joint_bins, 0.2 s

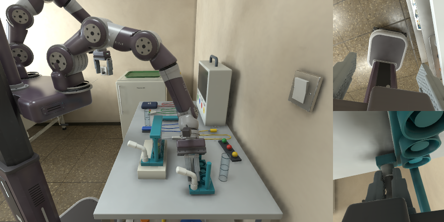R joints 67 58 33 65 -77 45 -29, 100 -675 49, -58 -39 -72, 52 -86 5, 15. L joints -22 17 18 101 0 44 22, 411 47 268, 0 0 -100, 0 -100 0, 94. Torso joints 826. Base. Camera -333 -841 482, 78 48 -40, 52 -86 -1

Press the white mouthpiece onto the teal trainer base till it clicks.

128 128 128 128 128 128 128 0 128 128 128 128 128 128 128 255 128 128 128 128
